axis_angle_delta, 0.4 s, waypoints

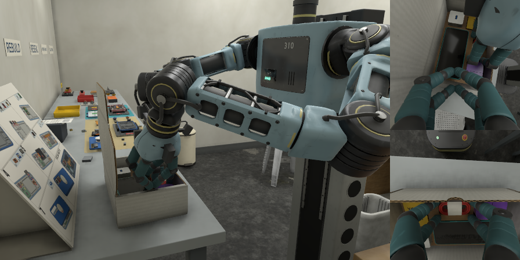R 493 30 867, 0 0 -100, 0 100 0, 50, tips 18 -34 131, 19 33 131, -19 32 131, -19 -35 131. L 538 128 914, 10 -46 -88, -98 -20 0, 0, tips 19 5 131, 19 -8 130, -19 -7 130, -19 6 130. Base. Camera 669 689 1166, -37 -89 -26, -92 38 0

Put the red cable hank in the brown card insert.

right position: 0.0 0.0 0.0; gripper: 4.0; thumb: 0.0 0.1 0.0; index: 0.0 0.1 0.0; middle: 0.0 0.1 0.0; ring: 0.0 0.1 0.0
left position: 0.0 0.0 -0.4; rotation: -0.45 0.88 0.11 0.3; thumb: 0.0 -0.2 -0.1; index: 0.0 0.3 -0.2; middle: 0.0 0.3 -0.1; ring: 0.0 -0.3 -0.1
base: 0.0 0.0 0.0
